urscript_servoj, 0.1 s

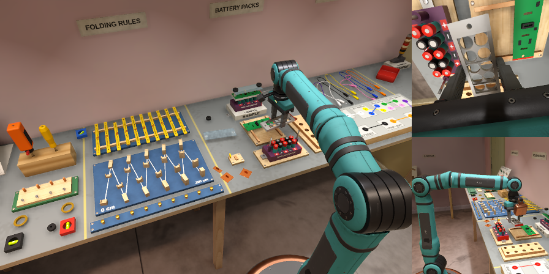R joints 38 -5 100 -4 83 72, 487 -356 115, -2 -7 -100, 94 -34 0, 51. Camera 63 454 809, 54 -51 -67, -69 -72 -2
servoj([0.6695, -0.0824, 1.7451, -0.0655, 1.4535, 1.2501])
rq_move(137)

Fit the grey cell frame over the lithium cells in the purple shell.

servoj([0.6955, -0.1764, 1.7728, -0.0150, 1.5410, 1.2794])
rq_move(159)
